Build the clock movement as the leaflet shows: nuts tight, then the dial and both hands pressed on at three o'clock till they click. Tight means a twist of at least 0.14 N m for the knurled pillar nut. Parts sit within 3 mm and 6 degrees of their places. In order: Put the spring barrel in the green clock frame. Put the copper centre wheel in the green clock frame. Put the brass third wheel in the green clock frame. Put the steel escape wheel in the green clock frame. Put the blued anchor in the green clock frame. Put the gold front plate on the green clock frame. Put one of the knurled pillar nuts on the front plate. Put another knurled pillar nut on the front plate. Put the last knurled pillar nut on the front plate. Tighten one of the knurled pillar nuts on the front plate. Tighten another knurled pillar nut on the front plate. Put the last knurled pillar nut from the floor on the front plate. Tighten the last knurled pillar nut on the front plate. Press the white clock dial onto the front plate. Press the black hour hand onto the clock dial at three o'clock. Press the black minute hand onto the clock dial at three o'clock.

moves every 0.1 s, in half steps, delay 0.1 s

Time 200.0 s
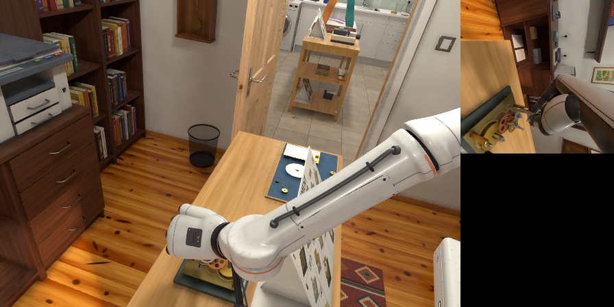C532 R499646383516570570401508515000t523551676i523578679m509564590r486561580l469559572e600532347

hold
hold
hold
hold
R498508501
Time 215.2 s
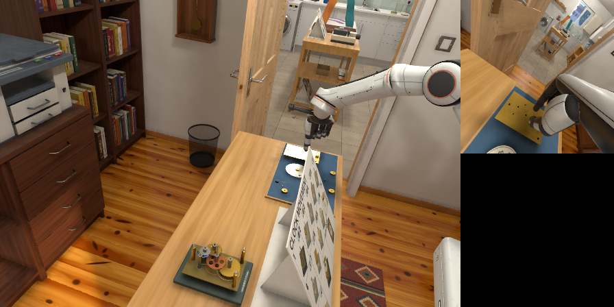C532 R602661537501600500532499595004t521548677i522585678m509561605r486557594l469556585e633547425

Rt499463504i502536504m497519548
Rt500447500i506544501m499560567
Rt501455496i509542496m500579555
Rt501470494i509529494m502559524
Ri506516496m502531502
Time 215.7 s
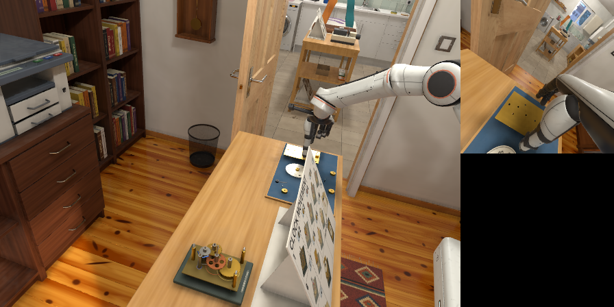C532 R602661537501600500532500595118t521494677i530638680m507627678r486557594l469556585e633547425

Rm501514500
hold
hold
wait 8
R495518504501500502500t500510502i500492501m500496500
R495532507t500511502i500487501m500490500
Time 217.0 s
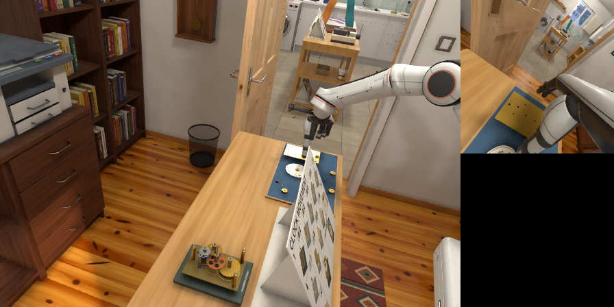C532 R602661537501600500532500595136t521484675i534649677m509649678r486557594l469556585e633547425

R495542504i500486501m500489500
R497538502t500505500i500495500m500489500
R497534500t500503500i500497500m500496500
R497528502t500504500m500496500
R496518501i500498500l501500499
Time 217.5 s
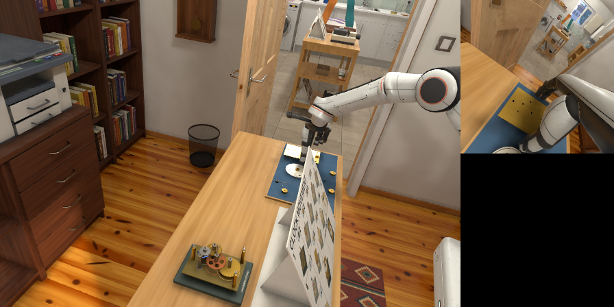C532 R601670538500600500532500595117t522497677i534634678m509635678r486557594l469556585e632553427

Rt500513502i500494501m500493500r500500497l501500497
Rt500502500i500499500m500499500r500499500l501500500
R498500501t500510501i500495501m500495500r500500498l500500498
Rt500494499i500504500m500503500r500500502l500500502
Rl500500501
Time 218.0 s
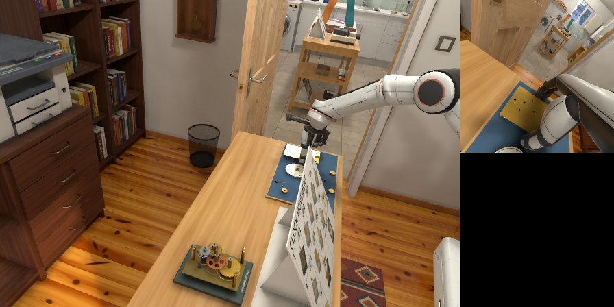C532 R601672538500600501532499595105t522504678i534630679m509631678r486557593l470555584e631554428

Ri500504499
R498502501
hold
hold
hold
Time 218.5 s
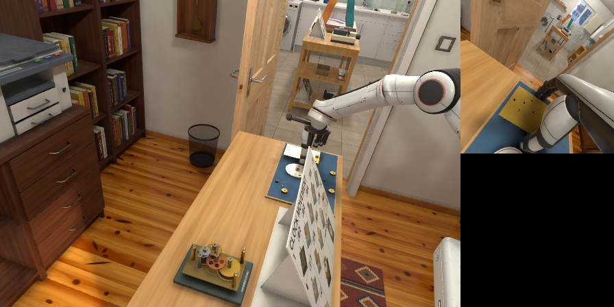C532 R601672538500600501532499595112t522500677i534633678m509633678r486557594l470555585e631554428

Rt500503500i500495500m500495500
hold
Ri500495500
Rt500503500i500495500m500495500
Ri500495500m500495500
Rt500503500i500495500m500495500
Rt499502500i500499500m501500500
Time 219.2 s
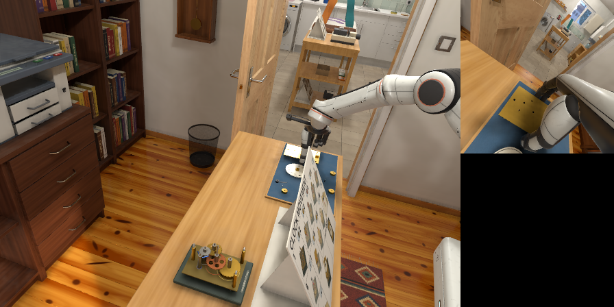C532 R601672538500600501532499595100t522504677i534626678m508626678r486557594l470555585e631554428

Rt499503500i500501500
Rm500501500
Rt500503500
hold
Rt500499500i500499500
Rt500503500i500497500m500497499r500500498l500500499
Rt501509500i500494500m500495499r500500496l501500496
Rt501512500i500494500m500494499r500500496
Rr500500496l501501496
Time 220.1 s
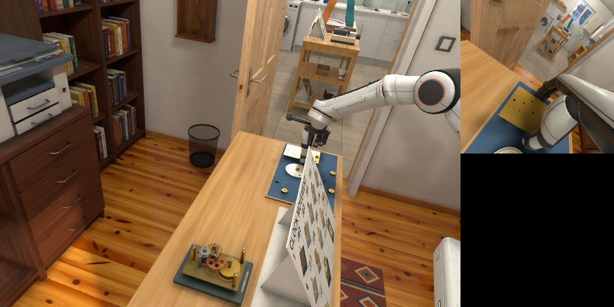C532 R601672538500600501532499595095t521508677i534624678m509624678r486557592l470555583e631554428

Rt500512500i499493500m500493500r500500496l501501496
Ri499492500r500500496
Rr500501496l500501497
Rr500501496l500501497
hold
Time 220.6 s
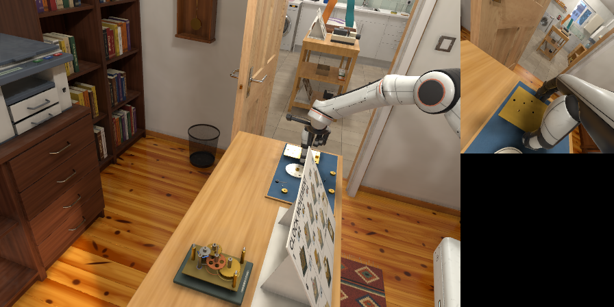C532 R601672538500600501532499595093t521509677i534623678m509623678r486557586l470557577e631554428

R497492500i500493500r499501496l500501497
R497478500
R497468502
R497464502r500502498l500501498
R497470502
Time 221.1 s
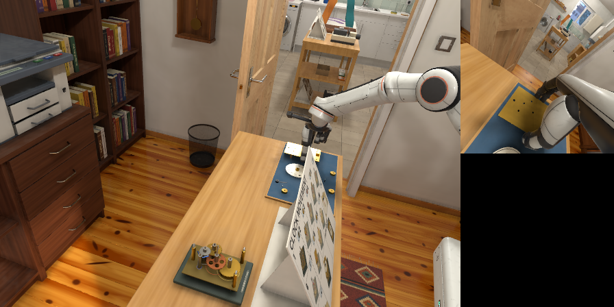C532 R601668538500600501532499595093t521508677i534623678m509623678r486558581l469558574e632551427

hold
R497498500r499502499
hold
hold
hold
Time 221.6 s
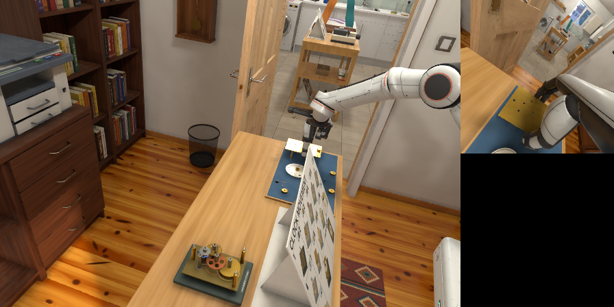C532 R601664538500600501532499595093t521508677i534623678m509623678r485561579l469559572e632549426

R495480497
R487458490
R470438472
R455436454
R441440439
R432448431
